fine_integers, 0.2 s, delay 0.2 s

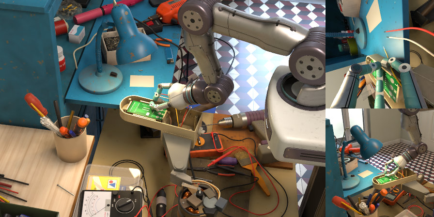R 442 -147 31, 78 -30 -56, -31 59 -75, 7, tips 0 -3 117, 12 7 122, -13 7 122. Camera 311 1024 1103, 7 -73 -68, -99 -13 4
44240,-14672,3126,-8414,21286,-8269,731,0,-313,11674,1153,666,12187,-1266,731,12221

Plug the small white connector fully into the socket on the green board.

43890,-14899,3466,-10977,20904,-9144,1893,0,765,10920,-1705,-1010,9776,1715,-1000,9734
